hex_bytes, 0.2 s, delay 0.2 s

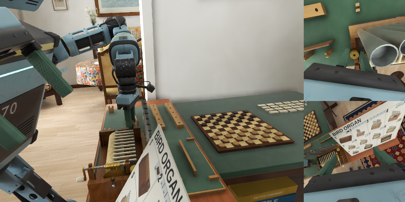R -143 88 228, 50 86 7, -5 11 -99, 110. L -98 339 677, 0 100 -1, -24 -1 -97, 31. Base. Camera 453, -2 36 93, 100 5 0

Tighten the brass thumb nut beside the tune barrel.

8008008008008008000008018008008007FD7DBCE1800800800
